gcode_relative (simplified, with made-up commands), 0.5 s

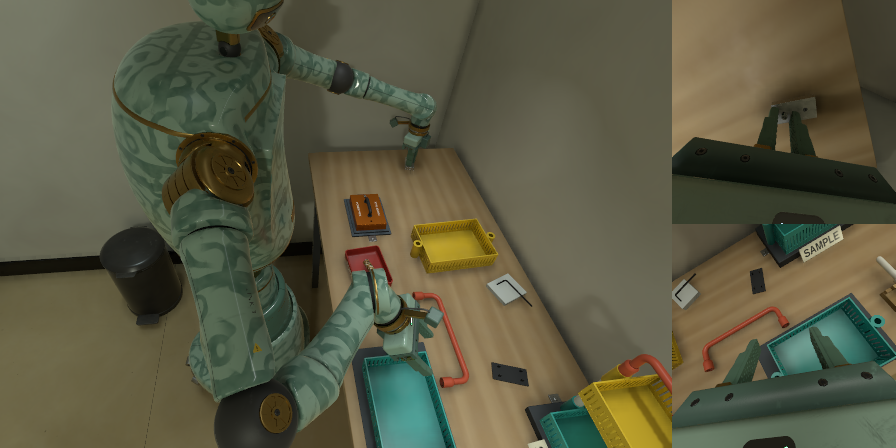R 434 -322 141, 63 -13 -77, -19 -98 1, 69. L 529 440 30, 1 -2 -100, 54 84 -1, 17. Base. Camera 209 -665 861, 5 68 -73, 100 0 7

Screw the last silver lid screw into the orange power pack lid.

T2 G91 G1 X0.3 Y0.2 Z-0.7 A0.0 B0.0 C0.0 S0.0
